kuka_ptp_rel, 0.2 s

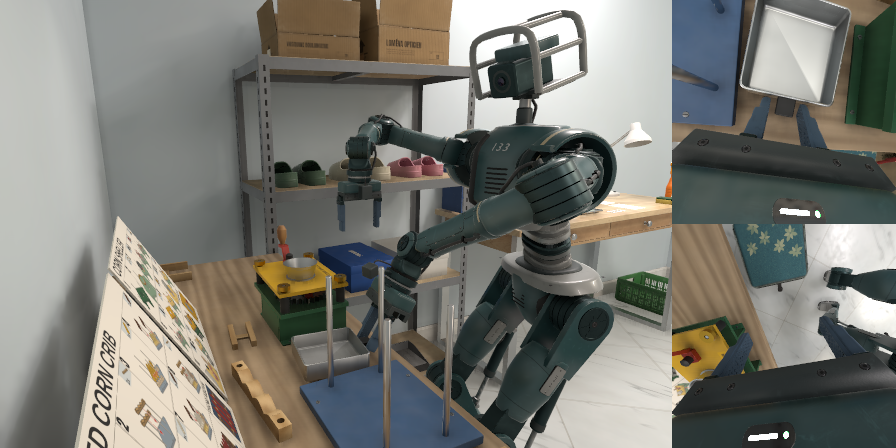R joints 110 32 -106 105 -75 81 144, 433 -105 191, 0 -1 -100, -97 -26 0, 94. L joints 94 51 -123 114 -136 58 93, 490 246 31, 50 8 -86, 17 -99 0, 38. Torso joints 378. Base. Camera 670 1033 455, -15 -96 -22, -99 15 -2

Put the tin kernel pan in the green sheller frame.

L: PTP_REL {A1 -0.34, A2 -0.11, A3 0.32, A4 -0.12, A5 0.08, A6 0.19, A7 -0.08}
